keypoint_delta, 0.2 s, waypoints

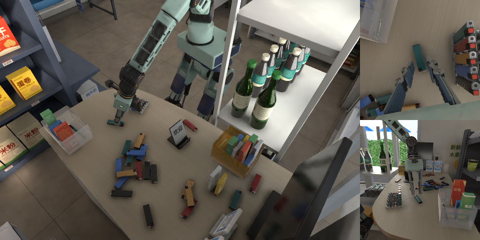R -270 818 680, -36 93 7, 21 0 98, 34. Base. Camera 866, 0 77 63, 100 0 0

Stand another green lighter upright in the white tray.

R517509496488494503488494503 B500500500
